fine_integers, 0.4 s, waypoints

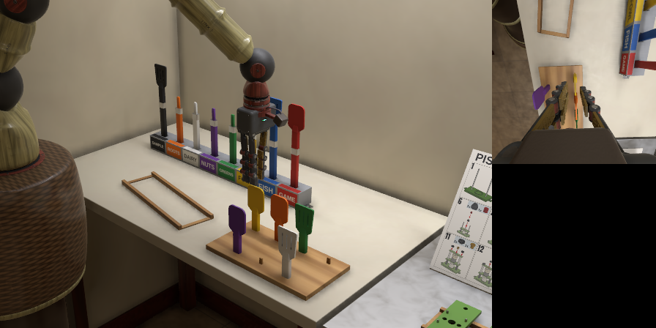R 455 -445 177, -1 1 -100, 100 -1 -1, 26. Base. Camera -670 -1440 889, 67 61 -42, 67 -74 0
45515,-44523,17684,-22231,-22039,-44,2601,0,0,0

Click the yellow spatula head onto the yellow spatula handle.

45747,-44649,10753,-22286,-22094,-55,2600,3,-3,-1
